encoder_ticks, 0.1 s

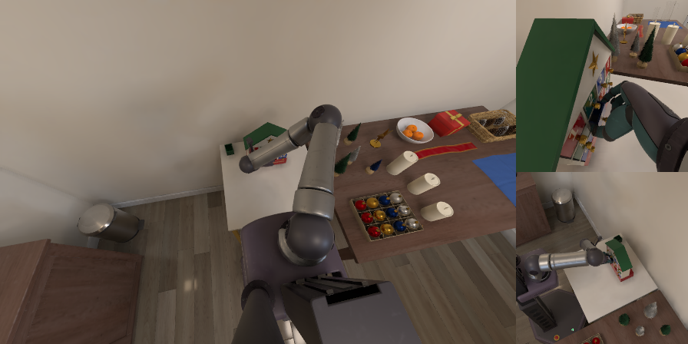R joints 25 80 48 109 50 -88 20, 551 -1 149, 62 1 -79, 1 -100 0, 29, tips 15 15 124, 16 75 125, 7 45 62, -10 43 56, -22 42 51. Torso joints 807. Base. Camera 8 141 935, 49 -9 -87, -19 -98 0
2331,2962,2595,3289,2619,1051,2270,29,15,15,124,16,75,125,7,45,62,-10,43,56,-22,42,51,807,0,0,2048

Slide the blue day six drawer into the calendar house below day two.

2331,2962,2595,3289,2618,1051,2271,14,16,29,122,17,62,123,7,45,62,-10,43,56,-21,42,51,807,0,0,2048
